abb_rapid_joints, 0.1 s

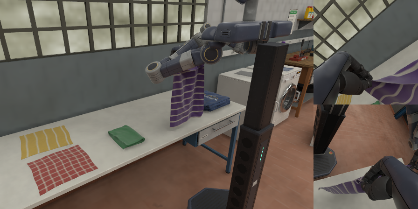R joints 39 81 -65 93 113 -102 -73, 401 -112 1288, 13 0 -99, -66 74 -9, 0, tips 15 48 121, 17 59 126, 3 55 124, -13 51 122, -28 53 109. L joints 38 69 -65 141 29 -114 66, 409 132 1321, 37 0 -93, -93 0 -37, 0, tips 14 -41 125, 21 -51 126, 4 -49 124, -12 -47 122, -28 -49 109. Torso joints 810. Base. Camera -591 1082 1611, 72 -57 -40, -62 -79 0
T_ROB_R: MoveAbsJ [38.8,81.3,-65.3,93.0,113.3,-101.8,-73.2], vmax, fine, tool0;
T_ROB_R: g_MoveTo 0.0;
T_ROB_R: Set_thumb [14.6,47.5,121.3];
T_ROB_R: Set_index [16.7,58.7,125.7];
T_ROB_R: Set_middle [2.9,55.1,124.1];
T_ROB_R: Set_ring [-12.7,51.0,121.6];
T_ROB_R: Set_little [-28.0,52.9,109.2];
T_ROB_L: MoveAbsJ [38.1,69.1,-64.9,141.2,28.6,-113.5,65.6], vmax, fine, tool0;
T_ROB_L: g_MoveTo 0.0;
T_ROB_L: Set_thumb [14.3,-40.6,124.9];
T_ROB_L: Set_index [21.3,-51.4,126.0];
T_ROB_L: Set_middle [4.3,-48.5,124.0];
T_ROB_L: Set_ring [-12.3,-47.3,121.9];
T_ROB_L: Set_little [-27.6,-49.2,109.5];
Set_torso [809.9];
Set_base [0.0,0.0,0.0];

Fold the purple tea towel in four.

T_ROB_R: MoveAbsJ [38.5,80.3,-66.5,92.2,110.8,-100.5,-74.9], vmax, fine, tool0;
T_ROB_R: Set_thumb [19.0,70.9,107.7];
T_ROB_R: Set_index [19.7,38.4,117.3];
T_ROB_R: Set_middle [4.1,48.0,120.8];
T_ROB_R: Set_ring [-12.7,51.3,121.5];
T_ROB_R: Set_little [-28.0,52.8,109.2];
T_ROB_L: MoveAbsJ [41.6,69.8,-70.8,140.0,27.0,-108.0,67.8], vmax, fine, tool0;
T_ROB_L: Set_thumb [19.8,-77.4,104.5];
T_ROB_L: Set_index [19.2,-29.7,115.1];
T_ROB_L: Set_middle [4.9,-40.8,119.8];
T_ROB_L: Set_ring [-12.4,-47.2,121.9];
T_ROB_L: Set_little [-28.0,-49.9,109.4];
Set_base [0.1,-0.1,0.0];
